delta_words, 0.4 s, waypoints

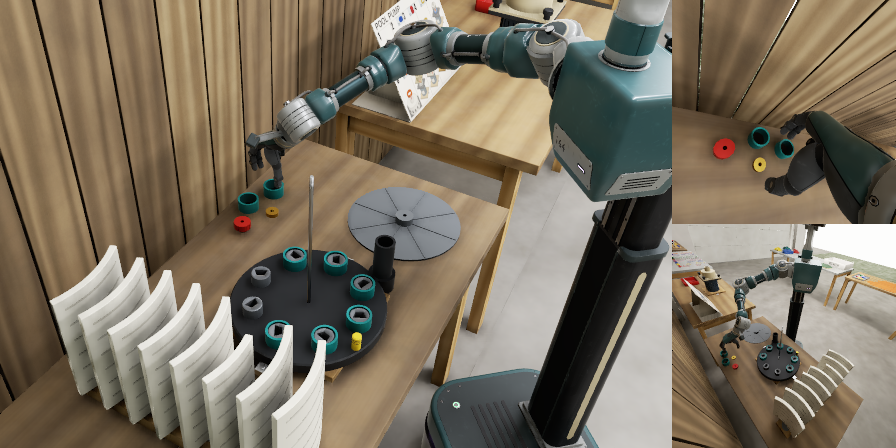R -120 966 1320, 0 100 0, -60 0 80, 72, tips 15 3 124, 24 90 125, 7 90 125, -10 40 66, -22 39 60. Base. Camera 1801, 3 64 76, 100 -4 0

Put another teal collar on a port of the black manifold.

R right 5 down 73 away 95 cw 5 open 1t500500500i500500500m500500500r500500500l500500500 B500500500
